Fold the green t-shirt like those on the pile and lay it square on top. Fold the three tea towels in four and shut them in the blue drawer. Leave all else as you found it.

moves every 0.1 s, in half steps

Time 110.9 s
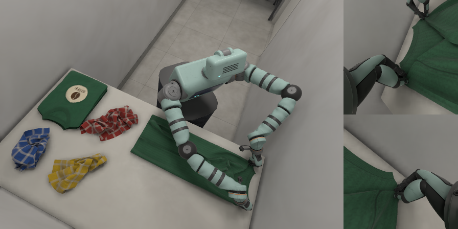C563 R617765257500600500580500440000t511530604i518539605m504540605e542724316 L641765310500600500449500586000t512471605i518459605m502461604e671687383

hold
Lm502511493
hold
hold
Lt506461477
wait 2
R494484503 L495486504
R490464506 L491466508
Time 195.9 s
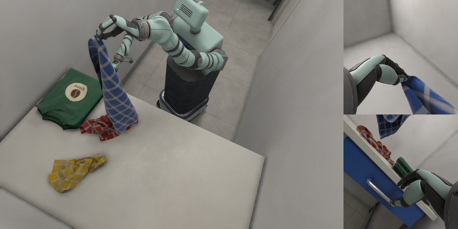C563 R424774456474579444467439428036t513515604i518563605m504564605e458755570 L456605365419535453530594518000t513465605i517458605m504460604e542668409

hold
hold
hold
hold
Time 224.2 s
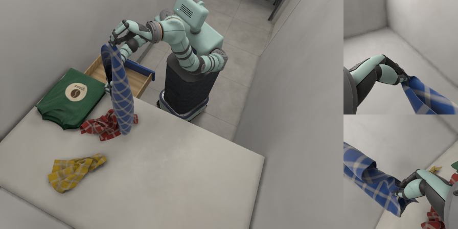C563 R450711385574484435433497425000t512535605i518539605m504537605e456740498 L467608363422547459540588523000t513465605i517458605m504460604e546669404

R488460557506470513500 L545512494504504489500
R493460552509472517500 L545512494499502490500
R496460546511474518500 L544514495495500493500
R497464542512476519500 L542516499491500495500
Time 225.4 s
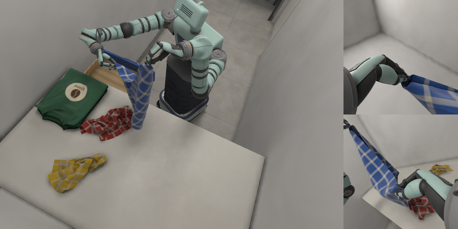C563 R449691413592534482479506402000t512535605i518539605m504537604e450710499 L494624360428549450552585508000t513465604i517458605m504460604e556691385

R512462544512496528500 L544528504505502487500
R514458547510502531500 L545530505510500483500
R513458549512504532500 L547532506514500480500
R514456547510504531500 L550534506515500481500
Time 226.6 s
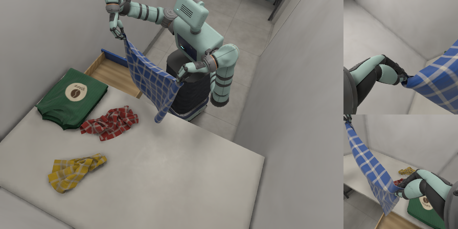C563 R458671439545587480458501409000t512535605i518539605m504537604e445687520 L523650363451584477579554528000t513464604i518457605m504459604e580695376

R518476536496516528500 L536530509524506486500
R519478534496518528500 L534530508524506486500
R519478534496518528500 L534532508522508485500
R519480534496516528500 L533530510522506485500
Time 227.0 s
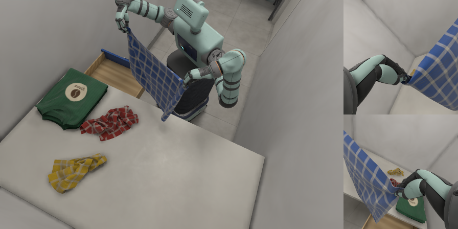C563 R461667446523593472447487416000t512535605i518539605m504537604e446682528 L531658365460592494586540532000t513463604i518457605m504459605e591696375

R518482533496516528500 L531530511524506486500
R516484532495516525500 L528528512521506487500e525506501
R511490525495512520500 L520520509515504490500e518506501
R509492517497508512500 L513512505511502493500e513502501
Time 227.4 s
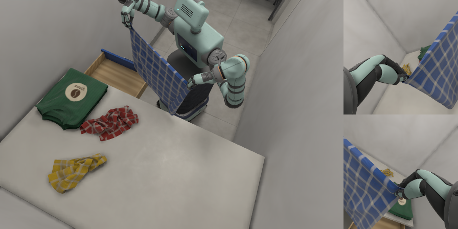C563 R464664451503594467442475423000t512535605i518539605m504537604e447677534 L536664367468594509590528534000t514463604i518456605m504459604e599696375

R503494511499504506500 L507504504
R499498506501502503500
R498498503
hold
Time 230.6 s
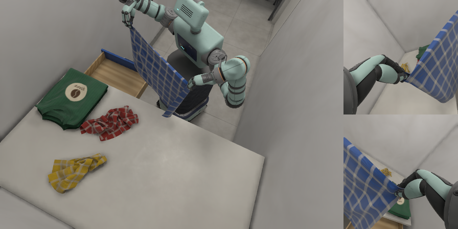C563 R464664452501594467441474423000t512535605i518539605m504537604e448676534 L537665367469594511590526534000t517461604i518454606m504464603e600696376

hold
hold
hold
hold
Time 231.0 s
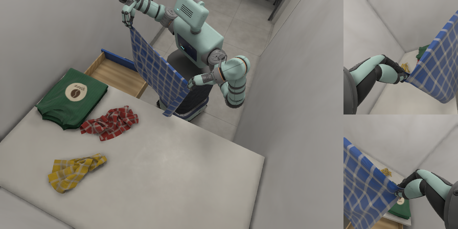C563 R464664452501594467441474423000t512535605i518539605m504537604e448676534 L537665367469594511590526534000t517461604i518454606m504464602e600696376

hold
hold
hold
hold
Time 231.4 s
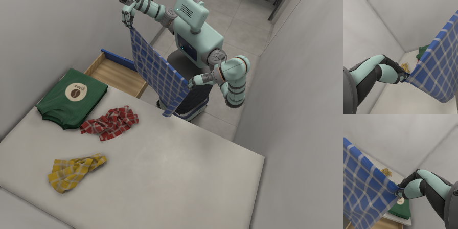C563 R464664452501594467441474423000t512535605i518539605m504537604e448676534 L537665367469594511590526534000t517461604i518454606m504464602e600696376

hold
hold
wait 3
B502501503
B507503513
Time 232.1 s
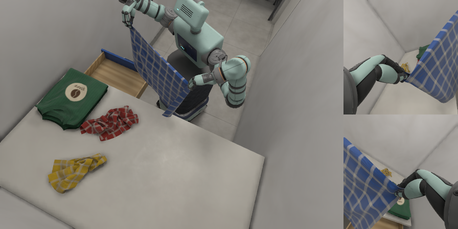C563 R464664451501594467442474423000t512535605i518539605m504537604e447676533 L538665367469595510590526535000t517461604i518454606m504464602e600696375

B516506529
B524509544
Li497526485 B530512555
B535515563
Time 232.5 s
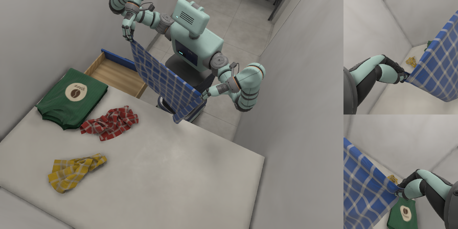C563 R468665424506594468453474415000t511535605i518539605m504537604e441677508 L553665351468595506584525547000t517461604i518454606m504465602e612696370

B537516567
B536515567
B534514564
B530513556
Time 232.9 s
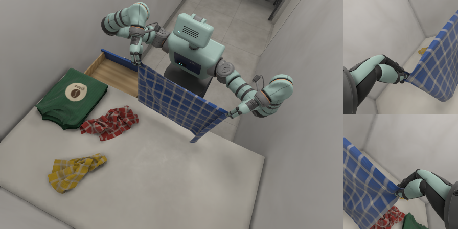C563 R482664389512594469471474408000t511535605i518539604m504537604e438676466 L579665335467594500573526563000t518461604i518454606m504466601e633696365

B524510544
B516506529
B508503514
hold
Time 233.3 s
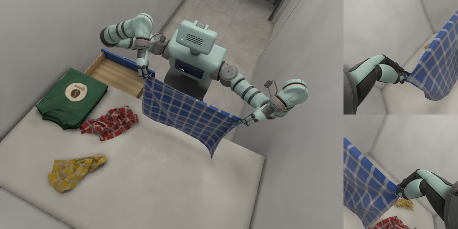C563 R488664377514594471478474406000t511535605i518539604m504537605e439676446 L590665329467594497568526568000t518461604i518454606m504467601e644696364

hold
hold
hold
hold
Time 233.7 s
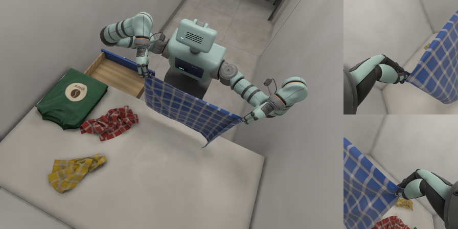C563 R488664377515594470478474406000t511535605i518539604m504537605e439676445 L590665330467594497568526568000t518461604i518454606m504467601e643696364

hold
hold
hold
L500496504
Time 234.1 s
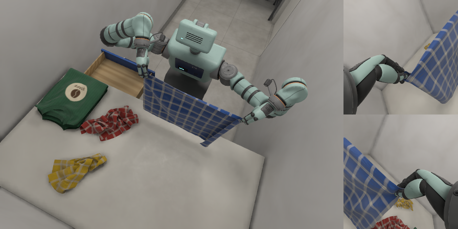C563 R488664378515594470478474406000t511535605i518539604m504537605e439676445 L590665330467594497568526568000t518461604i518454606m504467601e643696364

R499498502
hold
hold
R501498503 L501498503502496501500
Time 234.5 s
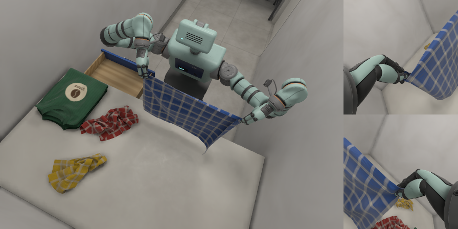C563 R488665377515594470478474406000t511535605i518539604m504537605e439676445 L589665330467594497568526569000t518461604i518454606m504467601e643696364

R502500504 L503500502505488503500
R505504503 L506502501509480505500
R506506501 L509504501510474506500
R507506500 L509506501512470507500
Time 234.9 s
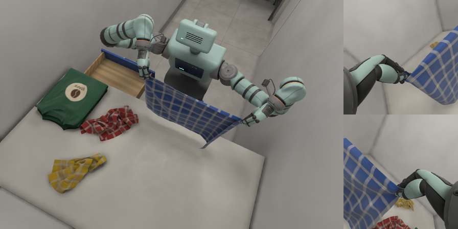C563 R489666377514594470478474406000t511535605i518539604m504537605e439677445 L591667329464593498555523580000t518460604i518454606m504467600e646696366

R507506500 L509508501512470507500i497527485
R507508500 L509506501512470507500e515502511
R507508500 L509506501512470507500
R507508500 L509506501512470507500
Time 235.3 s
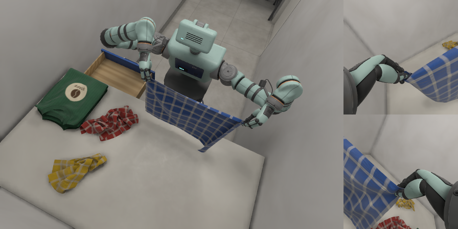C563 R491669376514594470478474406000t511535605i518539604m504537605e439677444 L593669329459591498534517593000t518460603i518453606m504468600e651696370

R507506500 L509506501512470507500
R507506500 L509506501511470509500
R506508501500498500500 L509508501511470509500
R506508501 L509508501512470507500
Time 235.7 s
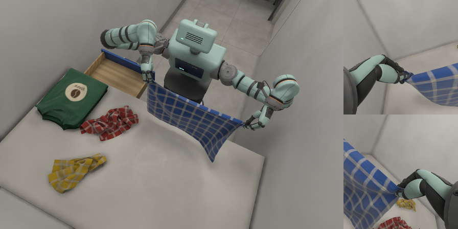C563 R493671375515594471479474406000t511535605i518539604m504537605e439678443 L595671328454589497510509599000t519460603i518453606m504468600e656694374

R507508500 L509506501512470507500
R507508500 L509506501512470507500
R507506500 L509506501514470508500
R507506500 L508506502512470507500
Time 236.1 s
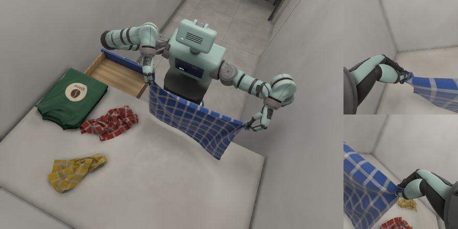C563 R495673374515594471479474406000t511535605i518539604m504537605e440679442 L596673327450587495487498599000t519460603i518453606m504468600e658691378

R507508500 L508506502512470507500
R506508501 L509506501512470507500
R506506501 L509506501512470507500
R507506500 L509506501512470507500
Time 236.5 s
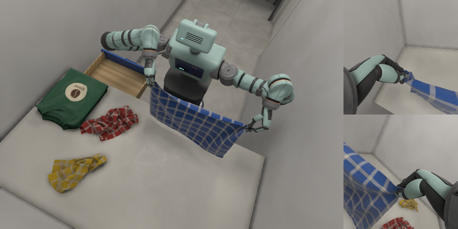C563 R496675374515594471479474406000t511535605i518539604m504537605e440679441 L598675327447584491465488593000t519460603i518453606m504468600e659689380

R507508500 L508508502512470507500
R507506500 L506506501510476506500
R504504500 L505502503507484504500
L503500502503490502500
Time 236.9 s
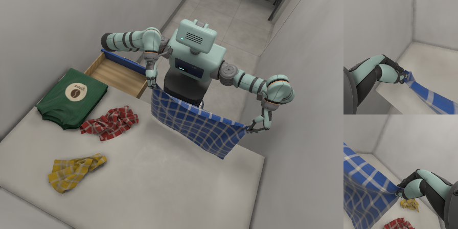C563 R498677373515594471479474406000t511535605i518539604m504537605e440680440 L600677326445583488451480585000t519460603i518453606m504468600e659688380

L501498503
hold
hold
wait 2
R499498502 L498496503
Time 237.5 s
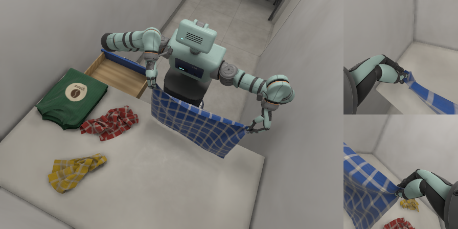C563 R497677373515594471479474406000t511535605i518539604m504537605e440680440 L600677326445583488451480585000t519460603i518453606m504468600e658687380

L496496502
R499498502
hold
hold
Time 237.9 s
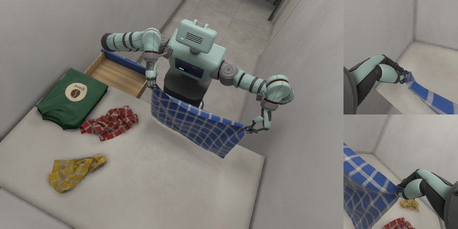C563 R497677372515594471479474406000t511535605i518539604m504537605e440680440 L599677326445583488451480585000t519460603i518453606m504468600e658687380

hold
hold
hold
R501508510 L505514507502500501500
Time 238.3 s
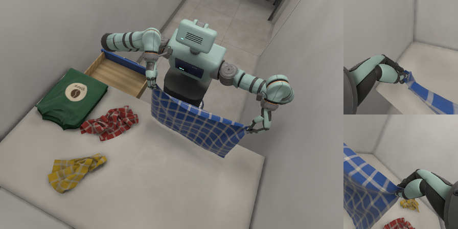C563 R497677373515594471479474406000t511535605i518539604m504537605e440680440 L599677326445583488451480585000t519460603i518453606m504468600e658687380

R503520515 L511532513
R504532516 L513546514
R504540514 L511558509
R497548501 L505562496
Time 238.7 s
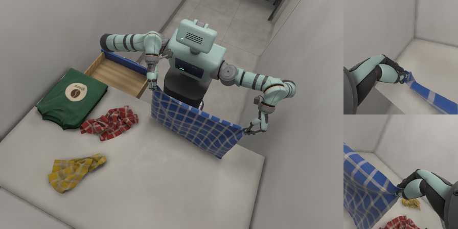C563 R498685375515594470479474406000t511535605i518539604m504537605e438683441 L602688328445583488451479584000t519460603i518452606m504468600e666685392

R488550484e489546487 L496558484e508494518
R482548467 L485552466
R478544455 L479544453
R476538449 L476536449
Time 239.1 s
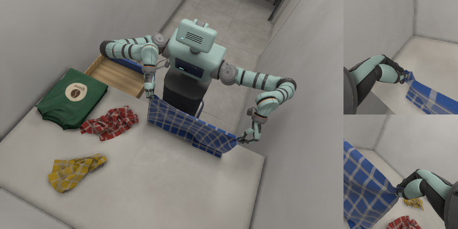C563 R495696368515594471479474406000t511536605i518539604m504537605e436693438 L599700320445583489451479585000t519460603i518452606m504468600e665687390

R476532449 L476530449
R476530449 L476528449498498499500e470546436
R474530448 L476528449e468546440
R473532447497500501500 L475530447497500501500
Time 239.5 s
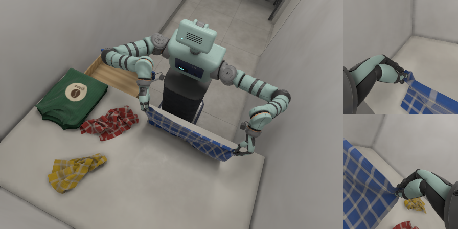C563 R490704356515595471479474406000t511536605i518539604m504537605e437701434 L594708308445583489450479584000t519460603i518453606m504468600e660695378

R474532448495500501500 L475530447
R474530448492500502500 L474530448496500500500
R474528448492500502500 L474526448496502500500
R473530447493500500500 L474526448496502500500
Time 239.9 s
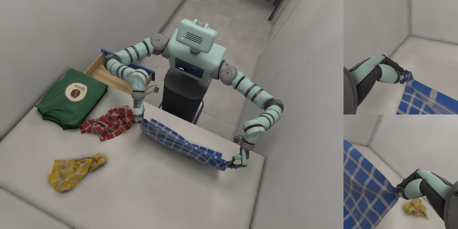C563 R484711343514594467479471407000t511535605i518539604m504537605e439709431 L588715296445583488452480585000t519460603i518452606m504468600e652702369

R473528447493500500500 L474526448495500501500
R474526446492500502500 L474526448495500501500
R474524446492500502500 L474524448
R474522446492500502500 L475522447496500500500
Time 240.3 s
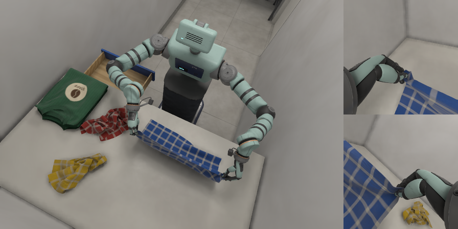C563 R478718330513592463480466408000t511535605i518539604m504537605e442716427 L582721283445582487452482586000t519460603i518452606m504468600e643709362

R472522445492500502500 L474520446496502500500
R473520443493500500500 L474516446495502501500
R473518443493500500500 L474516446495500501500
R473516443492500502500 L474514446496500500500
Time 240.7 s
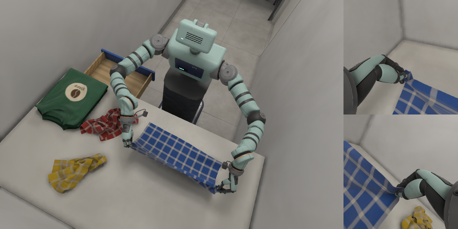C563 R472723317513591459480462410000t511535605i518539604m504537605e447719422 L576727270444582485454484587000t519460603i518452606m504468600e631713356

R474514446492500502500 L474512448496500500500
R478508457i495476485 L482506459495500501500
R487500474495502501500 L487502474
R493496492 L494496490
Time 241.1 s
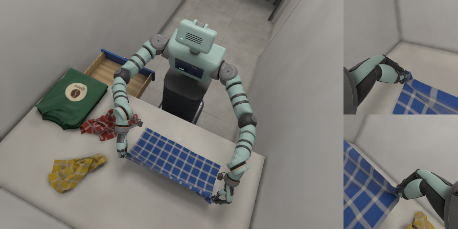C563 R467726307511589456480459411000t511535605i518539604m504537604e453719417 L572730261444581484454485588000t519460603i518453606m504468600e619713353

hold
hold
L500496504498500499500
R501496503
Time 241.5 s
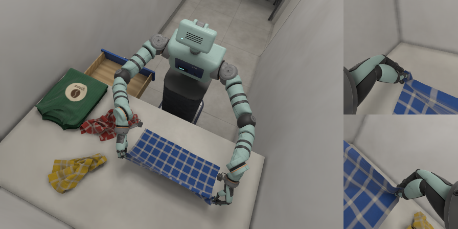C563 R467726306511589455480458412000t511535605i518539604m504537604e453719417 L572729260444581484454486588000t519460603i518453606m504468600e619713353

hold
hold
L501494505
hold
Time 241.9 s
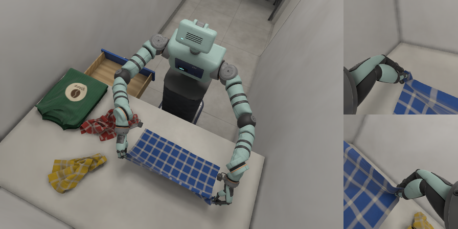C563 R467726306511589455480458412000t511535605i518539604m504537604e453719416 L572729260444581483454486588000t519460603i518453606m504468600e619713353

hold
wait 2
R506504517 L503500511497500501500
R512512532 L507506520495502501500
R516518544 L513512530494504503500
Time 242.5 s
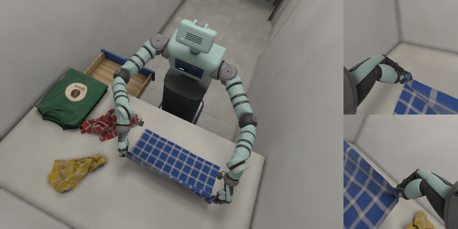C563 R468728309511589455480458412000t511535605i518538604m504537604e451721419 L572731262444581482455488588000t519460603i518453606m504468600e623715354

R519522550 L515516539494504503500
R523526552 L515520541492504502500
R523530552 L517522542492504502500
R521530551500500500500 L518524545493506505500
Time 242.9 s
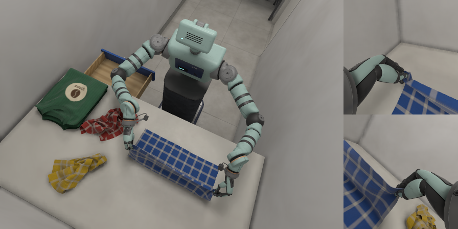C563 R473734320511589455480457412000t511535605i518538604m504537604e445728426 L576735270442578479457493590000t519460603i518453606m504468600e636719358

R521530551499500502500 L519528548494506506500
R521532551 L520530549495506504500
R522534550 L520532549494506503500e551502532
R519536548499500502500 L519534548494506503500
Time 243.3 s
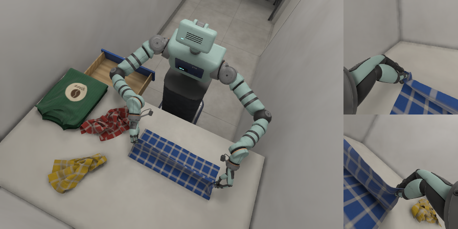C563 R478742330510588454480456412000t511535605i518538604m504537604e441735432 L580743280438575477461496592000t518460603i518452606m504468600e649721366

R517538547e491526527 L518536545495508504500
R519538543 L518536541495508504500
R517540542 L516538540495508504500
R517544542502500501500 L515540539496508502500
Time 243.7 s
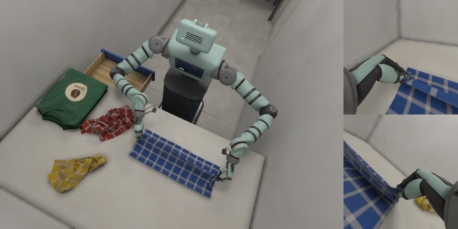C563 R482751340509588453481456412000t511535605i518538604m504537604e440742439 L584752288435572478467499594000t518460603i518452606m504468600e658720373

R516544540 L514538536496506502500
R516542540 L516540537498504503500
R515538541499502502500 L516536540
R513528533 L513526533500502500500
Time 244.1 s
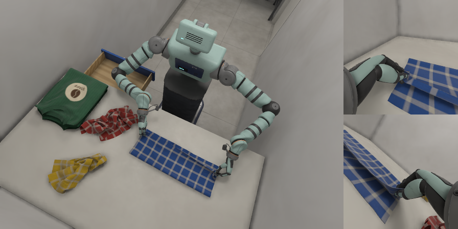C563 R486761348508588454480456413000t511535605i518539604m504537604e440750445 L587761296433571479469500595000t518460603i518452606m504468600e664721379

R508518523 L509516521
R505508512 L503506511
hold
R499498502 L501496503
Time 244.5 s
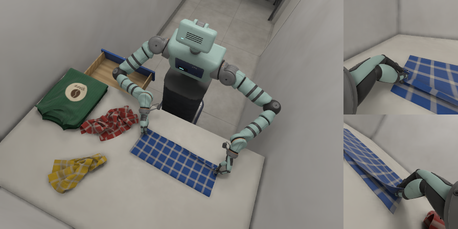C563 R487764351507588454480456413000t511535605i518538604m504537604e441752447 L588763299432571479470500595000t518460603i518452606m504468600e665721381

hold
hold
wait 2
L502496501
hold
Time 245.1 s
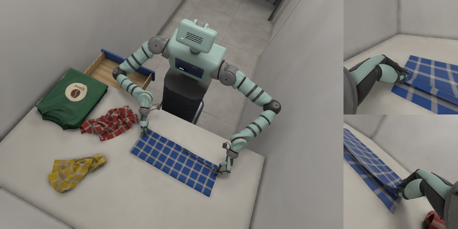C563 R487764351507588454480456413000t511535605i518539604m504537604e441752447 L589763299433571479470500595000t518460603i518452606m504468600e665721381

hold
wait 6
L502496508
L505498512
R500496504 L505498515
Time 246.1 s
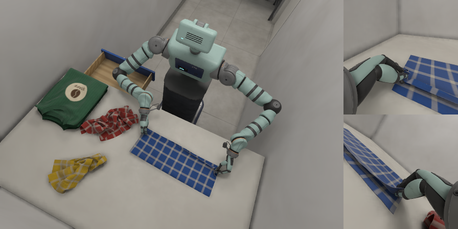C563 R487764351507588454480456413000t511535605i518539604m504537604e441752447 L589763300433571479470500595000t518460603i518452606m504468600e666720382

L504496514
L502496508
hold
L501496503
hold
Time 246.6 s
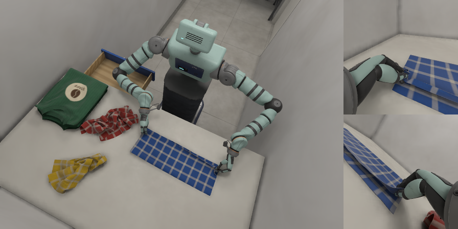C563 R487764351507588454480456413000t511535605i518539604m504537604e441752447 L590763301432571479470500595000t518460603i518452606m504468600e666719383

hold
Rt507537477i495477485 Lt501469479i497527485m500502499
Rt505526486i497486492m500497496 Lt498480487i498519490m500495501
R498494503t502502497i500504499m500512500 L501494503t496503498i499500498m499486503
Rt501484500i501521502m499518501 Lt494521502i499487500m499476505
R501494503t502480500i499522501m501521501 L500494504t494523502i499487499m499479504
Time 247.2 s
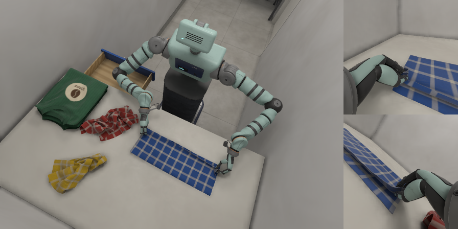C563 R487763351507588454480456413008t512530604i519550606m502550605e440752447 L590763301433571479470500595008t515469604i518446606m503451604e667719383

Rt502480501i499519500m502517501 L500494504t495522501i500488499m500481502
R501494503t501492500i499507499m501508500 L501492503t498509500i500496500m500491501
R500494504 L501492503t500502500i500499500m500496501
R499488509t500501500i500499500m500499500 L505488507
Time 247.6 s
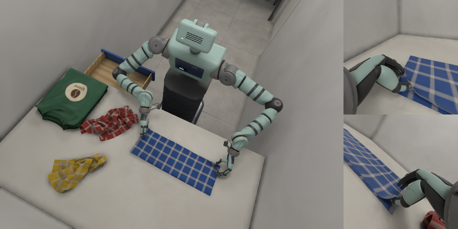C563 R487762351507588454480456413032t513517604i518562605m504561605e440752447 L590762301432571479470500595032t512483605i518439605m503439605e667718383

R501482514e491486499 L513482514m500501500
R502474520e488484500 L520476518t500499500
R502468524i500499500 L524472523
R503466527 L527470525
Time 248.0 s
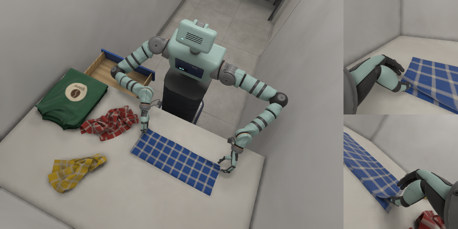C563 R488757355507588454480456413031t513517604i518561605m504561605e438749447 L595758305432571479470500595030t513482605i518439605m503439605e669709386

R504464530 L529466526498498499500
R504462530 L528466528498500499500e472380516
R505464528 L522468529
R502478517 L516478521
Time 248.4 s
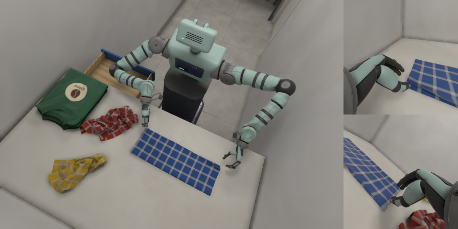C563 R489750361507588453480455413031t513517604i518560605m504561605e437746448 L600751309433571478470501595030t513482605i518439605m503439605e664685390

L508490509
R502496501
hold
hold
hold
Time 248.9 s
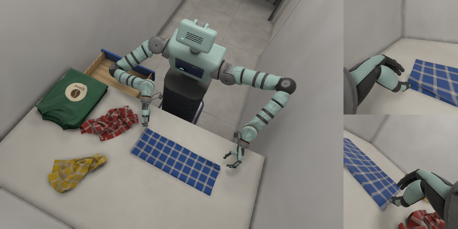C563 R489750361507588454480456413031t513517604i518560605m504561605e436746448 L601751309433571479470501595030t513482605i518439605m503439605e663683391

L502496508
L502496508
hold
hold
L502494504
